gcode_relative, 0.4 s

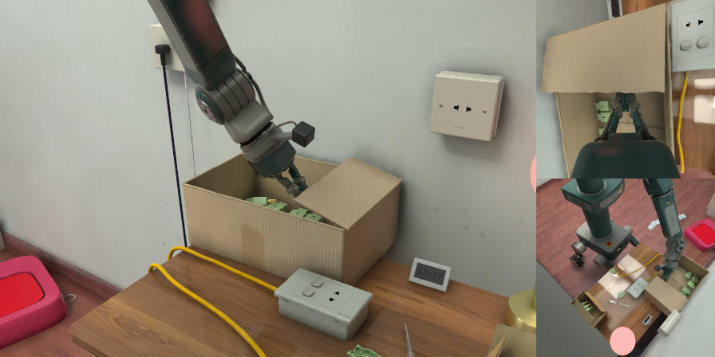R 623 -178 119, 19 -56 -81, -94 14 -31, 0. Camera -26 -467 476, 80 44 -41, 47 -88 -3

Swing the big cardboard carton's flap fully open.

G91 G1 X-1.6 Y-16.8 Z26.5 A1.0 B0.3 C0.2 S0.3
